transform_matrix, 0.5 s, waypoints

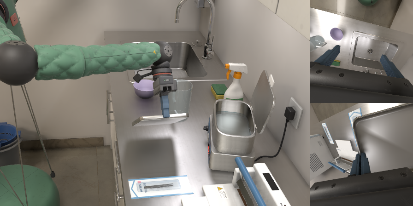R 713 -632 1091, 4 -61 -79, -4 79 -61, 3. L 641 12 1347, 0 0 -100, 0 100 0, 110. Camera 465 -1725 1797, 16 84 -51, 99 -15 5
right matrix: -0.998 -0.045 0.040 0.713 -0.060 0.789 -0.612 -0.632 -0.004 -0.613 -0.790 1.091; gripper: 0.003
left matrix: -1.000 -0.001 -0.002 0.641 -0.001 1.000 0.003 0.012 0.002 0.003 -1.000 1.347; gripper: 0.110

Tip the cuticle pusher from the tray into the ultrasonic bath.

right matrix: -0.946 -0.194 0.259 0.766 -0.323 0.600 -0.732 -0.658 -0.014 -0.776 -0.631 1.173; gripper: 0.000
left matrix: -1.000 -0.001 -0.001 0.642 -0.001 1.000 0.002 0.011 0.001 0.002 -1.000 1.347
